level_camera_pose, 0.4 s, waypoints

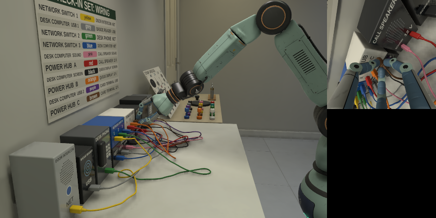R -95 276 1027, -80 59 12, 58 80 -14, 11, tips 0 -13 146, 12 7 147, -12 8 147. Base. Camera 381, 0 22 98, 100 1 0
R476569507420559512558580486011t500500500i500500500m500500500 B500500500

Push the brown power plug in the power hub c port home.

R475569507420559512558580486010i499499500m501498500
